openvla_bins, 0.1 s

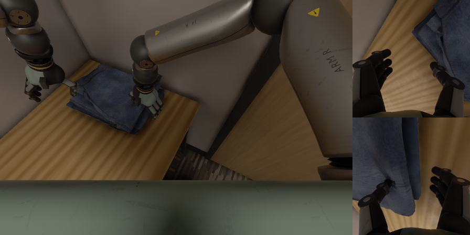R -132 -44 666, -18 40 90, 87 50 -4, 87, tips 0 -53 145, 23 51 146, 0 51 147, -23 51 147. L -433 -88 562, -37 43 83, 90 -6 43, 86, tips 0 52 145, 23 -51 147, 0 -51 147, -23 -51 147. Base. Head 0 60. Camera 1429, 0 -49 -87

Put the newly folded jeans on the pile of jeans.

128 127 127 128 128 128 173 128 128 128 128 128 128 128 128 128 128 128 128 128 128 128 128 128 128 174 128 128 128 128 128 128 128 128 128 128 128 128 128 128 128 128 128
